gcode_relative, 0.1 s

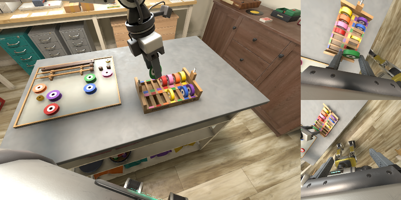R 302 -160 474, 0 0 -100, 0 -100 0, 110. L 433 102 170, 8 -23 -97, -74 -67 9, 51. Base. Head 16 52. Camera 112 20 429, 59 17 -79, 27 -96 0

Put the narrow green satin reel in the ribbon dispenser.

T2 G91 G1 X9.2 Y-22.2 Z-12.5 A-4.3 B-4.8 C-1.7 S45.0
